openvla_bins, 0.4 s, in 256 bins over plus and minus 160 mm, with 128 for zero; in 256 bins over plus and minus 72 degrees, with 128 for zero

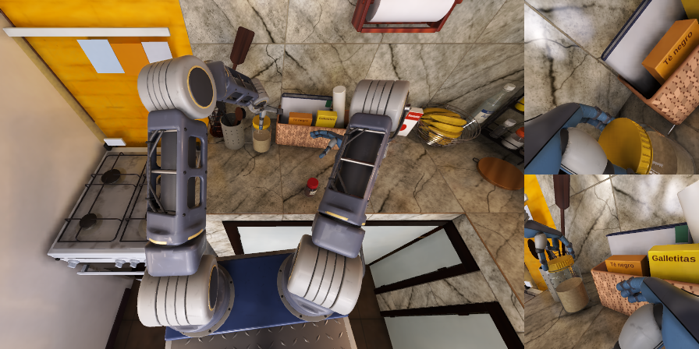R 214 -119 826, -87 37 31, -14 -80 58, 81, tips 12 -22 97, 18 100 98, 4 100 99, -10 101 96. L 0 -224 854, 0 58 81, -10 81 -58, 65, tips 12 0 105, 20 -77 106, 4 -79 105, -9 -36 47. Camera 741, 0 -58 -81

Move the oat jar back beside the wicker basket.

128 128 128 128 128 128 255 128 128 128 128 128 128 128 128 128 128 128 128 128 86 158 129 125 124 159 128 128 128 128 128 128 128 128 128 128 128 128
